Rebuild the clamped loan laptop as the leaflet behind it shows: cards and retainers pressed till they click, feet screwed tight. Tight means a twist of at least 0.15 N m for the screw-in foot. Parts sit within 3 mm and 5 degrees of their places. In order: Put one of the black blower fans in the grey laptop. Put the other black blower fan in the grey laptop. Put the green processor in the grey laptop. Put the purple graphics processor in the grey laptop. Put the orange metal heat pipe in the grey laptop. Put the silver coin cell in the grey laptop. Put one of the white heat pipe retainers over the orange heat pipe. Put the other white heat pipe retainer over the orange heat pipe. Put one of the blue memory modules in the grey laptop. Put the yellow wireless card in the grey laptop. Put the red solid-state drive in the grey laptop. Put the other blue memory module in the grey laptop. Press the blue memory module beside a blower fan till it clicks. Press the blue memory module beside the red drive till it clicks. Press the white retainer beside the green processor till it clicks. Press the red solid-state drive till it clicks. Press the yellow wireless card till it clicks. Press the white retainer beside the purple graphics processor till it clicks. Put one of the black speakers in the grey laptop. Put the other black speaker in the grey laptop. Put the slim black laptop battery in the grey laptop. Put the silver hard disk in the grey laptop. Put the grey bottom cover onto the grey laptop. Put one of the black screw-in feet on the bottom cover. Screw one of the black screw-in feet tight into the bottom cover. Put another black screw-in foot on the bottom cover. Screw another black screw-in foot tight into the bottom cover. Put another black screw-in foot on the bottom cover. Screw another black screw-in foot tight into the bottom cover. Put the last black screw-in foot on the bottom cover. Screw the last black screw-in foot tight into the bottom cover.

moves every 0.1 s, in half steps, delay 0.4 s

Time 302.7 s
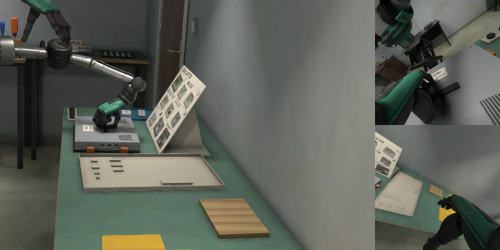C516 R407554624501600500600499493096t515488623i521606624m504606625r487607622l472604602e316529576 L432655756491600502595508530009t516471607i519440610m506455563r490457556l478458551e383589769

Lt501500499r500500502l500500502
Lt500497500m500500502r500500502
L502500501t500496500r500500502
L504500501t500495500l501500501
Lt500496499r500501501
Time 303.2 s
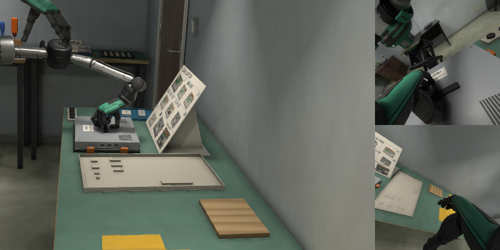C516 R407554624501600500600500493096t515488623i521606624m504606625r487607622l472604602e316529576 L432655756491600502595508530019t517479606i518433608m506457573r490459563l478460557e383589769

Lt500497500
Ll500501501
Lt500500501
hold
hold
hold
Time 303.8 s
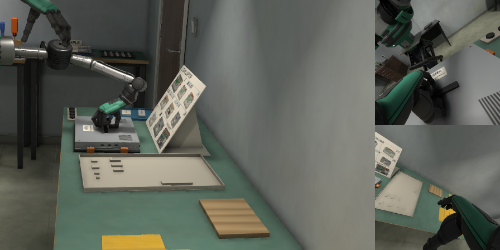C516 R407554624501600500600499493096t515488623i521606624m504606625r487607622l472604602e316529576 L433656756491600502595508530014t517473606i518433608m506457574r490460566l479460559e384589768

L500488500t499504500i499497500
L499478502500498500500t499505500
L493468510500492500500t499503500
L484466520500482500500t500501500
L468474541498464499500e457478565
L454484560499446498500
L444494572501428498500
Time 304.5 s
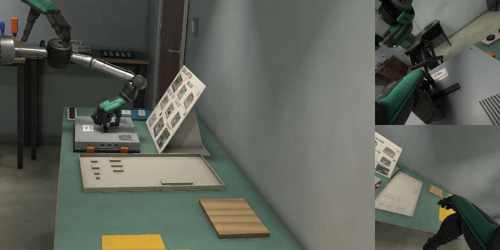C516 R407554624500600500600500493096t515488623i521606624m504606625r487607622l472604602e316529576 L433653757491600502595508531018t517476606i517430608m506457574r490460566l479461560e384588769

L441498575501418496500
L441498575501414496500
L443496571501414496500
L443498569501412498500
L446500568501412498500
